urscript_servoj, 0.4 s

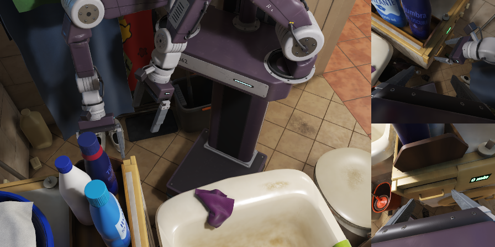R joints 29 71 106 104 34 6, 460 -248 811, 42 39 -82, 67 -74 0, 110. L joints -57 37 117 118 -13 89, 340 -145 971, 35 -18 -92, -46 -89 0, 110. Torso joints 745. Camera 838 285 1760, -53 -31 -79, -50 87 0
servoj([0.5094, 1.2362, 1.8445, 1.8085, 0.5956, 0.1014]) # right
rq_move(1) # right
servoj([-0.9881, 0.6413, 2.0363, 2.0626, -0.2210, 1.5448]) # left
rq_move(0) # left
set_torso([0.745])

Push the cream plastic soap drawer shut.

servoj([0.5716, 1.0272, 1.9157, 1.5370, 0.5893, 0.3522]) # right
rq_move(0) # right
servoj([-0.9883, 0.6405, 2.0368, 2.0640, -0.2212, 1.5435]) # left
